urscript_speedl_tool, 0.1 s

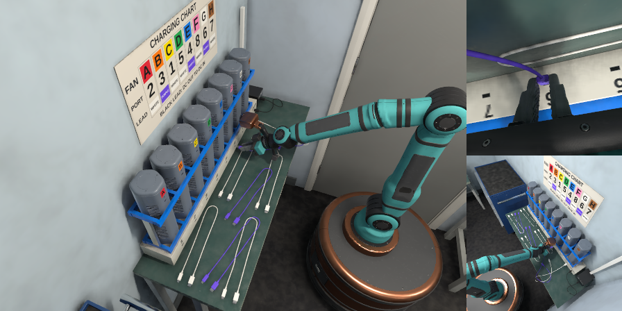R 49 1014 938, -76 58 29, -36 -1 -93, 15. Camera 1833, 0 75 66, 100 0 0

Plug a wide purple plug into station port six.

speedl(in_tool([0.000, 0.000, 0.006, -0.04, 0.08, -0.13]), a=5)
rq_move(255)
